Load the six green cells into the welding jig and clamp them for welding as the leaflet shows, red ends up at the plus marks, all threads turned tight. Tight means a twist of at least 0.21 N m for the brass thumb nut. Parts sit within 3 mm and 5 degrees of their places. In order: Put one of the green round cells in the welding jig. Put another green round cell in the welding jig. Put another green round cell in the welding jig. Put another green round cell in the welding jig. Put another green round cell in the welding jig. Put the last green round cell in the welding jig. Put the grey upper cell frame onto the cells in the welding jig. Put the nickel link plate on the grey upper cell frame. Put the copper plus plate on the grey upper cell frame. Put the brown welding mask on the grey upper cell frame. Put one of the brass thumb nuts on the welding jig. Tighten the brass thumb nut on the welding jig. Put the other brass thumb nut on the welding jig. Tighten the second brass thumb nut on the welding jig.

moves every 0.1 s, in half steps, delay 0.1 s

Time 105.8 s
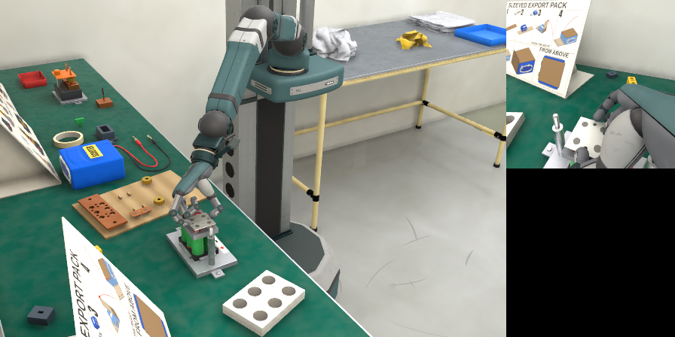C529 R474674500533578447414501448029t517517607i516577608m506545563e505594619

R498512501
R500506500
hold
hold
R501500502t500504499i500496499
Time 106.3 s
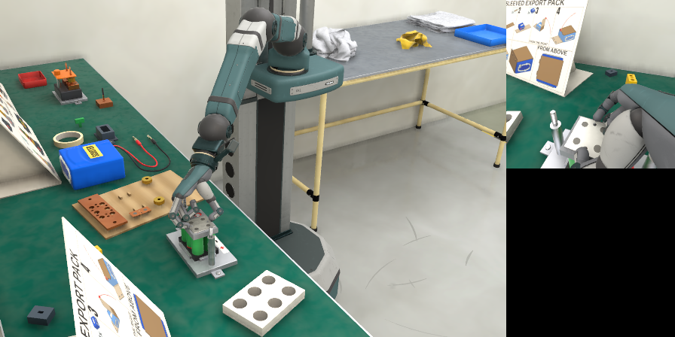C529 R474676500533578446414502449029t517517607i516577608m506545563e505595619

R499498503t500501500i499500500
R499494503t500498500i500502501
R498492505t500499500i500501500
R497492506t499496503i499504504m500500501
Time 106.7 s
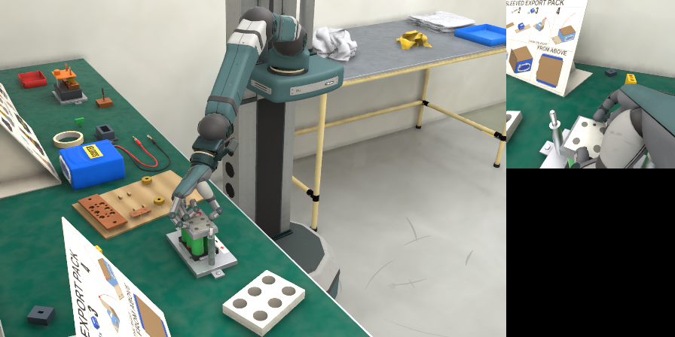C529 R473676500533578447414502449030t517517608i516578608m506545563e505594619

R497490504t498493509i499506510m500499505
R499476503500500500500m500499506
R496464505501500502500i500503505m500500506
R479456520505498504500m500500506
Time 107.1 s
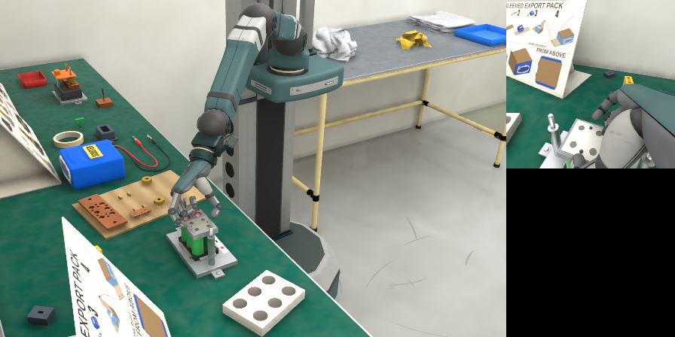C529 R473673501533578446414501449039t516510615i515584617m506544567e505592620

R461456538509496509500t500499501m500500505
R445470554514496513500m500500504
R436488563519494515500m500500502
R430498566519494515500
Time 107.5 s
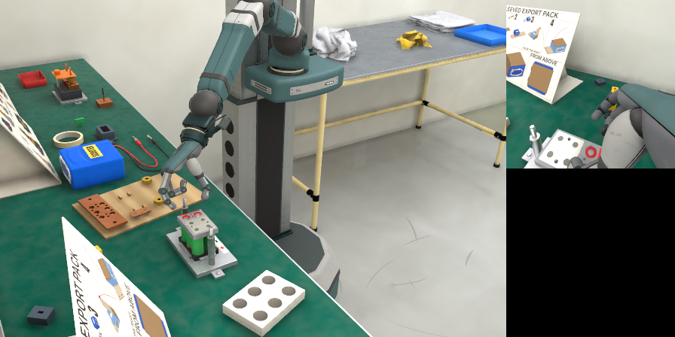C529 R465664509529583452415499448041t515508617i515585618m506544573e502584625

R431500567518494513500
R430498568520494512500
R430498568520494512500
R429504567520492512500
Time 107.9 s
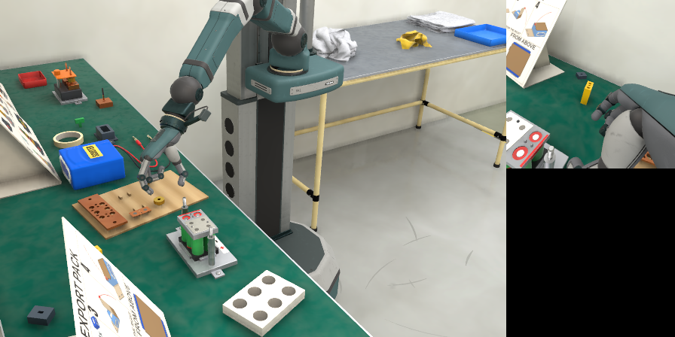C529 R450664524522591465418498443041t515508617i515585618m506544574e497578631

R431514563519492510500
R445536551515494508500
R460558536511496503500
R477574521505498502500
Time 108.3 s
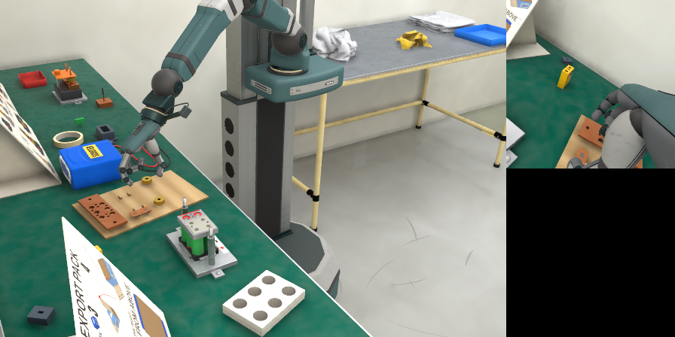C529 R436668538516596479421499439041t515508617i515585618m506544574e491578635

R491578509503500501500
R497564504
R498544501
R498524501
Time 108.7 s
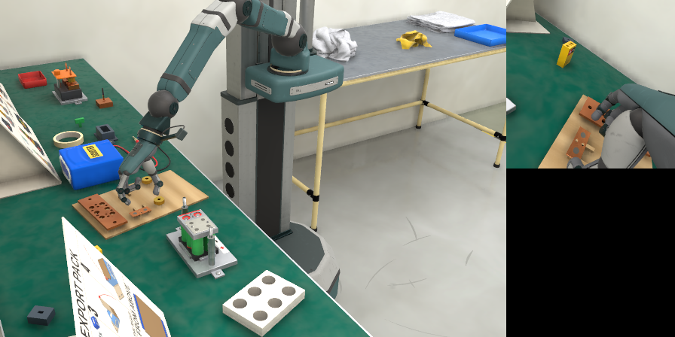C529 R433684540515597482421501438041t515508617i515585618m506544574e488585632

hold
hold
hold
R497512499
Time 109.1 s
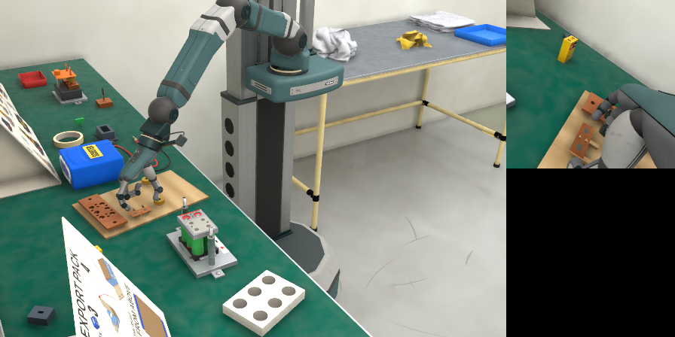C529 R433687541515597482421501439041t515508617i515585618m506544574e487587631

R495524498
R496526497
R499518498t500502497i500498497
R503512501t500504500i500497500
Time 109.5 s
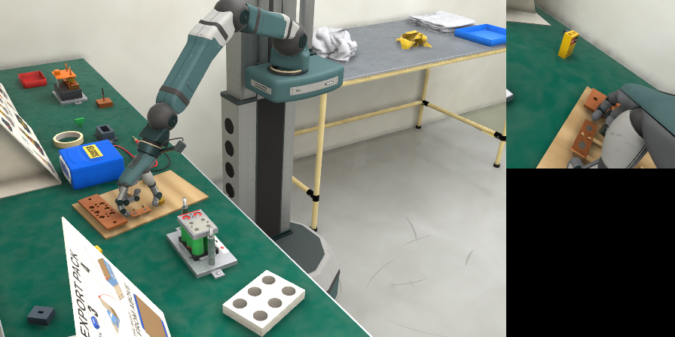C529 R432691540515597482421501439041t515508617i515585618m506544574e486590630

R504506503t500502498i500497495
R504506503i500499500
R503506501t500503499i501497499m500500499
R503504501t500507499i501494500m500500497
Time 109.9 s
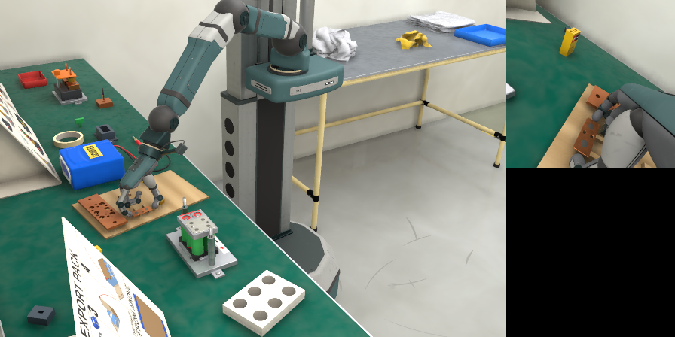C529 R433693540515597482421501439036t516511615i515582615m506544574e486591630

Rt500508499i501492499
Rm500500497
Rt499503499i500497499m500500497
Rt500500499i500500499m500500497
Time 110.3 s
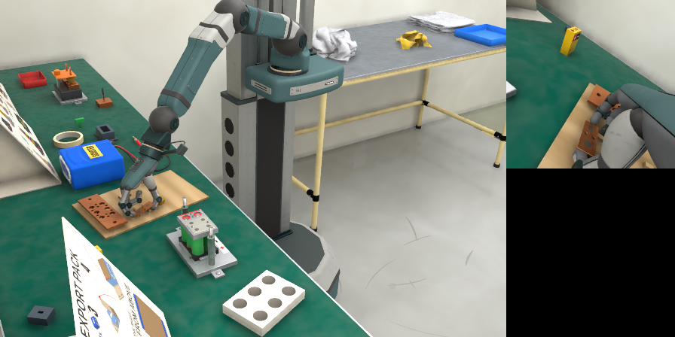C529 R433693541515597482421501439025t516519614i516575614m506544570e486591630

Rt500498499i500502499m500500497
Rt500500499i500501499m500500497
Rt498492498i499506499m500500506
Ri499506499m500500506
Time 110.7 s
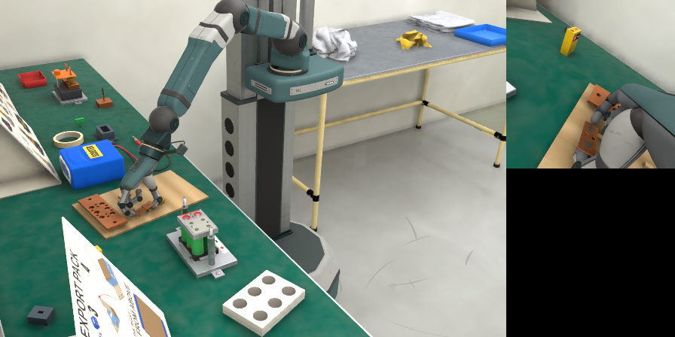C529 R433693541515597482421501439026t516518613i516576613m506544567e486591630

Rt498491498m500500506
R503500501t499495498
R504500503t500498499
R504500503t500501500m500500501
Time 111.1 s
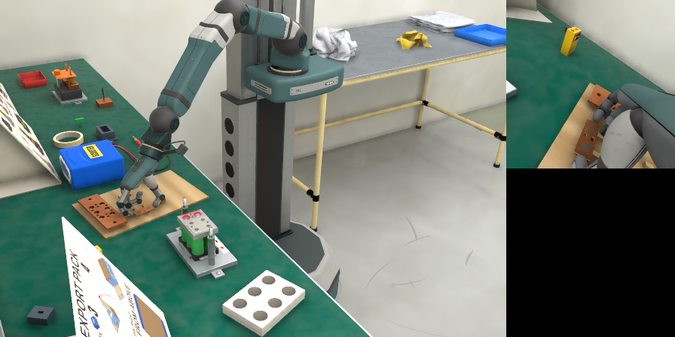C529 R433693541515597482421501439038t514510610i515581612m506544574e486591630

Rt501502500
R503500501
Rt501501501
Rt500501501
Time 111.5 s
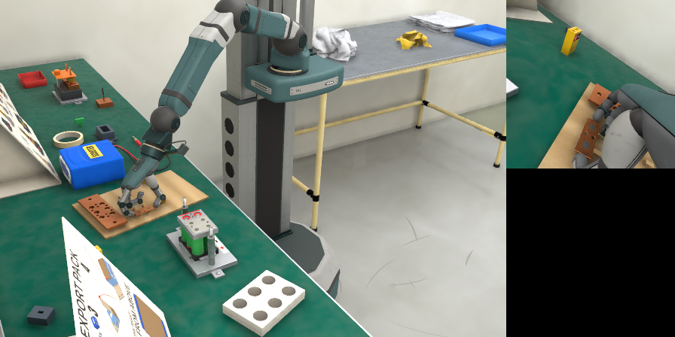C529 R434693541515597482421501438036t515511610i515581612m506544574e486590630

hold
R500500500501498502500
R498500501505494504500
R498500501505490506500t501505495i501495495
R500502500
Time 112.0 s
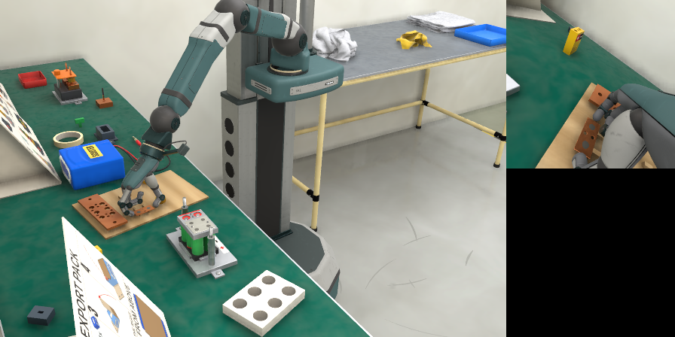C529 R434693541514598484423501436035t515513611i515581612m506544574e486591630

R500504500501498502500i501496496
R500506500t501505499i501497499
R500506500t500503499i500498499
Rt499505499i500496499m500500497
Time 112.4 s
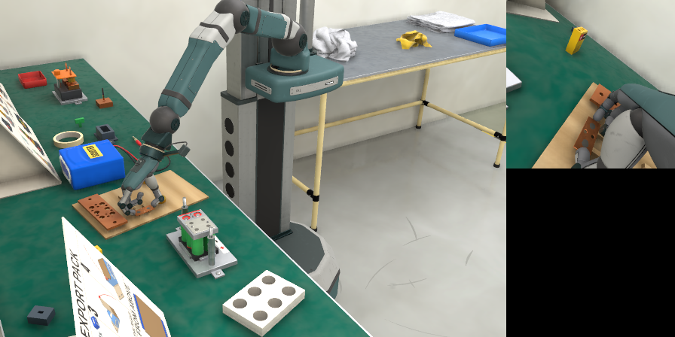C529 R433694541513598485425500434029t517517607i516577608m506544574e486591630

Rt499505499
Rt499504499m500500497
Rm500500497
hold
Rm500500497
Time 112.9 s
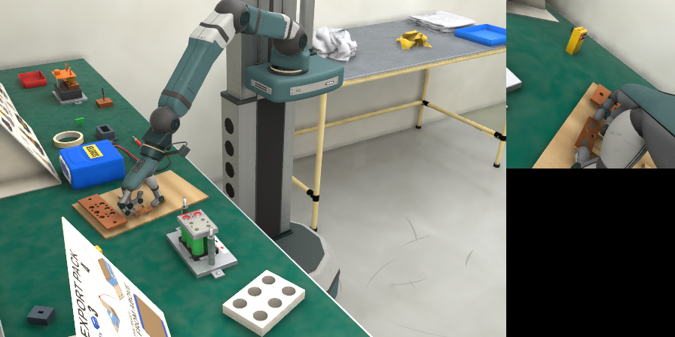C529 R433694541513598485425500434028t517518607i516578607m506544570e486591630

R500504500m500500497
R500496500t499505499i501495499m500500497
R500488500t499506499i501494499
R500480500i501493499m500501498
R502476499t501507498i501493498m500501498
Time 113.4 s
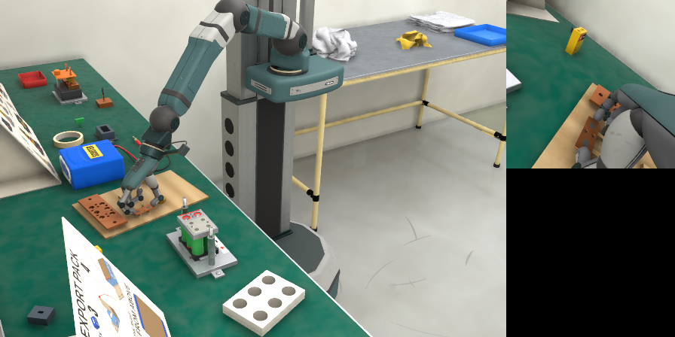C529 R433693541513598485425500434028t516518607i516578607m506544566e486590630

R502474499m500501498
R500476500
R500486500
hold
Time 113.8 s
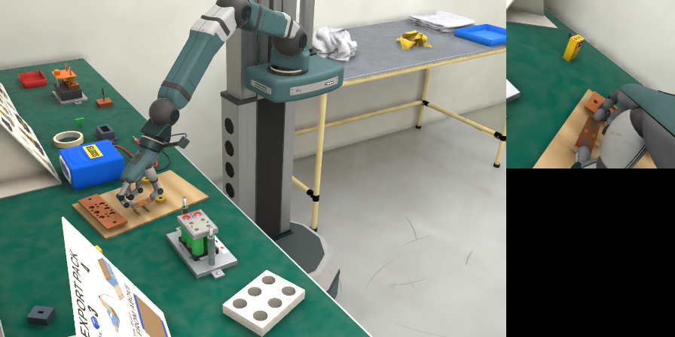C529 R433687541513598485425500434028t516518607i516578608m506545564e487587631

R500500500i501492498m500500499
hold
R500494500
R499478503
R494460510
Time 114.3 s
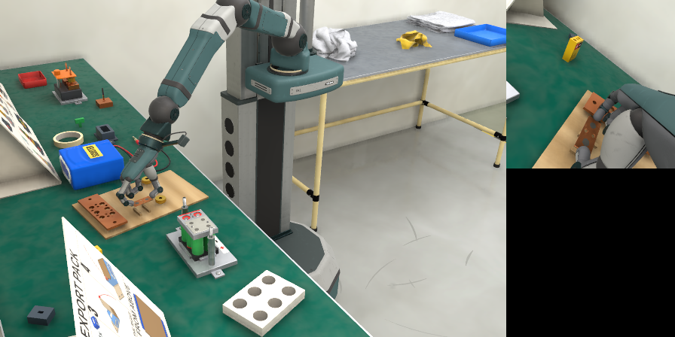C529 R433686541513598485425500434028t517518607i516578608m506545563e487587631

R477444534500506500500
R461438559502510499500
R452438572502512499500
R448440577501512502500
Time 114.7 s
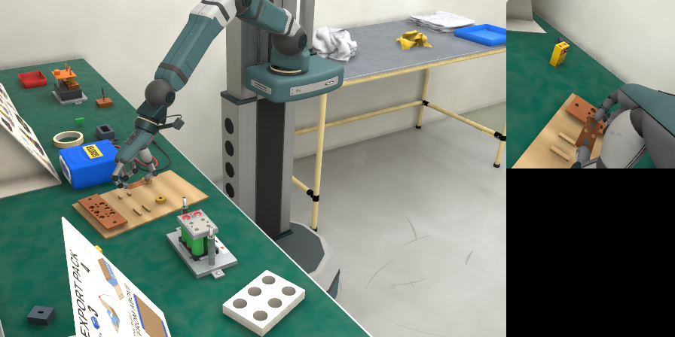C529 R429676548512598485422500438028t517518607i516578608m506545563e488578637

R446440578501514502500
R448444574502514499500
R459456560502510499500
R470468543503506501500
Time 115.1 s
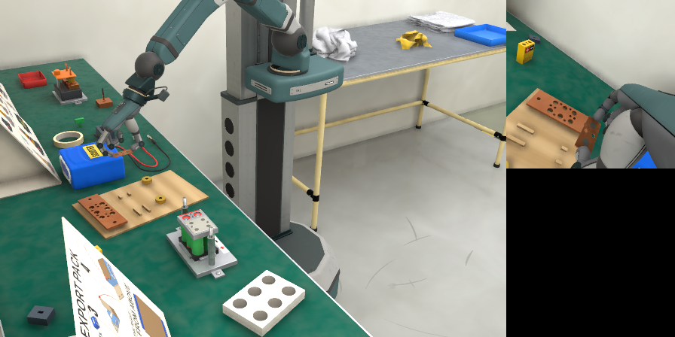C529 R418663564510598484416500446028t517518607i516578608m506545563e487568648

R482484523502504499500
hold
hold
hold
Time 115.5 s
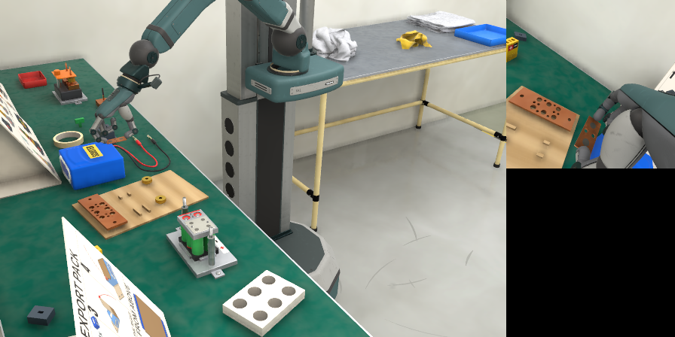C529 R414659570510598484414500449028t517518607i516578608m506545563e487565651

hold
hold
B505500501
B517500504
R504500498 B533500508
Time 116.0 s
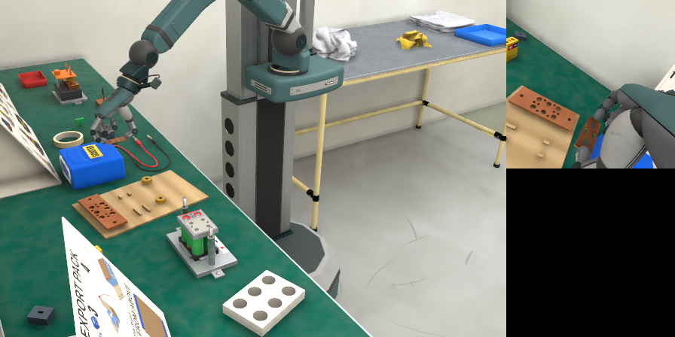C529 R414659570510598484414501449028t517518607i516578608m506545563e487566650

Rt499507499m500500499 B545500511
B551501513
B551501514
B545501511
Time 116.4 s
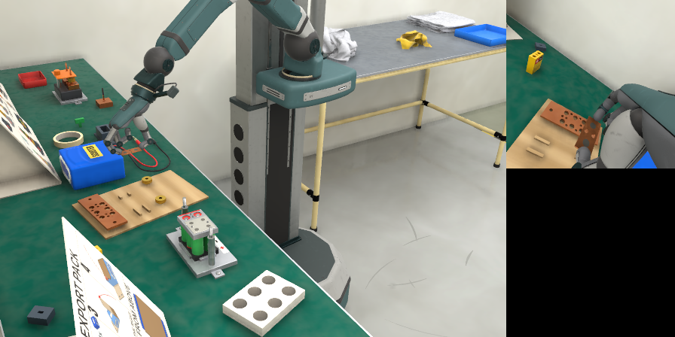C529 R429659552510598485416501446028t515518607i516578608m506545563e499565635

B533500507
B517500503
hold
hold
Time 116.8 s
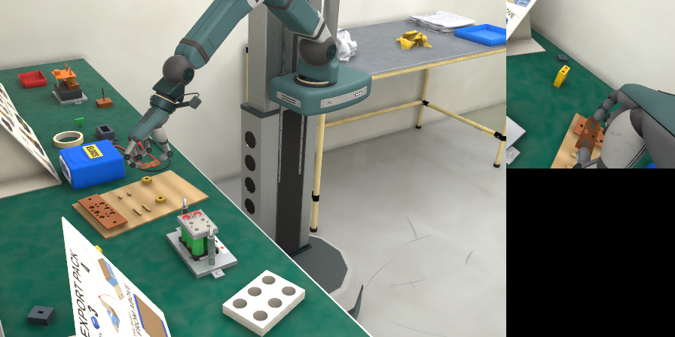C529 R441659538511598485417500444028t515518607i516578608m506545562e509565623

hold
hold
R500500500
hold
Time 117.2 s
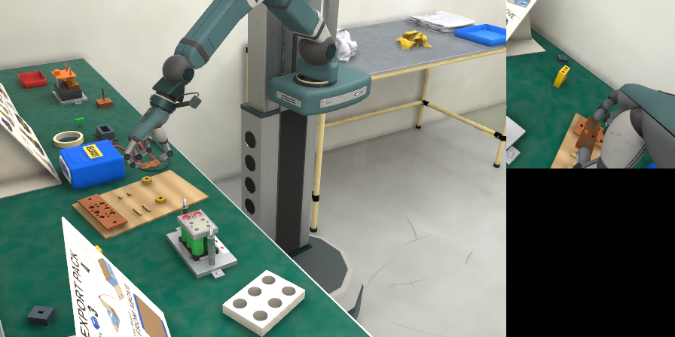C529 R441659538511598485417501444028t515518607i516578608m506545562e509565623

hold
hold
B503500500
B513500500
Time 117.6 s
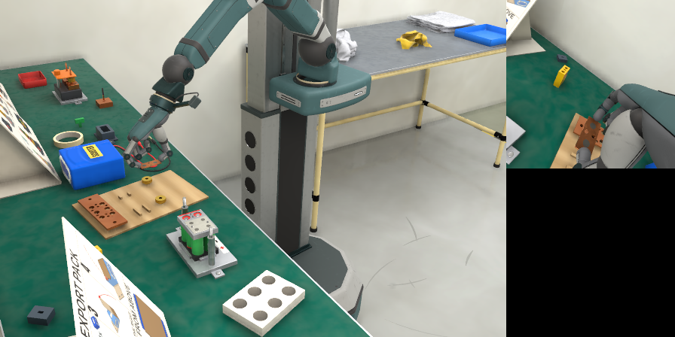C529 R441659538511598485417501444028t515518607i516578608m506545562e509565623

B527500500
B541500500
B551500501
B557500501
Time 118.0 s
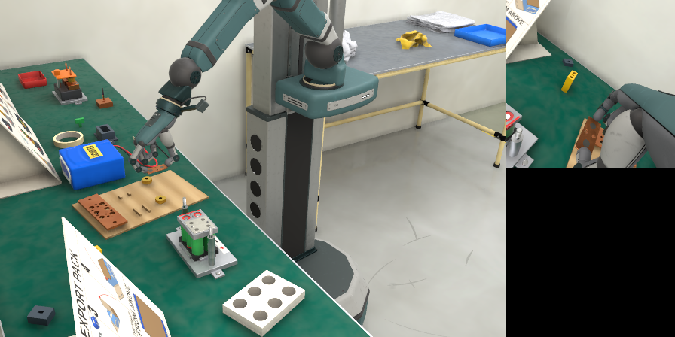C529 R448659530511598485417501444028t515518607i516578608m506545562e516565614

B560500500
B559500500
B554500500
B546500500
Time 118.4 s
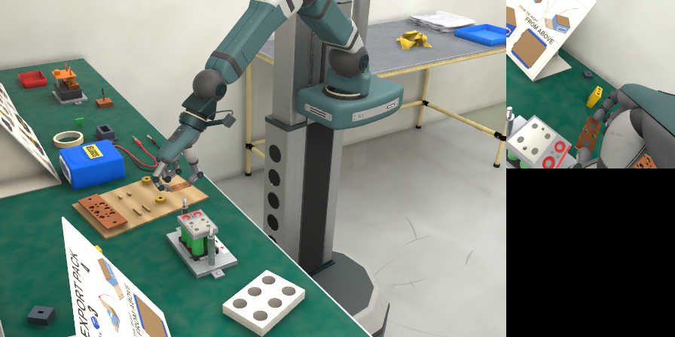C529 R464659509511598485417501444028t515518607i516578608m506545562e532565594

B535500500
B522500500
hold
hold
